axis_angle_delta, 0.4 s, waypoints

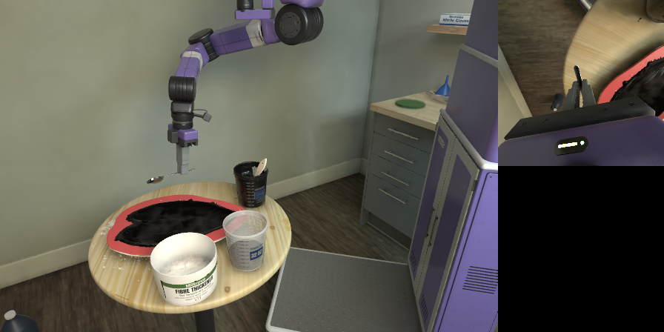R 643 255 75, 8 11 -99, -81 59 0, 9. Camera 159 1160 577, 25 -86 -44, -97 -26 -3

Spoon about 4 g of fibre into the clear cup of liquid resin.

position: -8.6 10.6 4.9; rotation: -0.36 0.38 -0.85 23.7; gripper: 0.0
